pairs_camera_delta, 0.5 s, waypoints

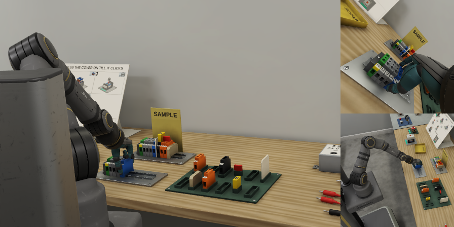R -131 152 1585, 11 91 40, 47 -40 79, 34, tips 9 8 104, 12 72 105, 6 38 53. Base. Camera 555, -7 -97 -24

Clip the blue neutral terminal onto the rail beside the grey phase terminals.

position x=+0 y=-2 z=+2 rotation rx=+0.2 ry=-0.2 rz=-0.3 grip=+8 thumb thumb_x=+0 thumb_y=-7 thumb_z=+0 index index_x=+0 index_y=+7 index_z=+0 middle middle_x=+0 middle_y=+0 middle_z=+1 | base forward=+0 left=+1 turn_left=+0.0
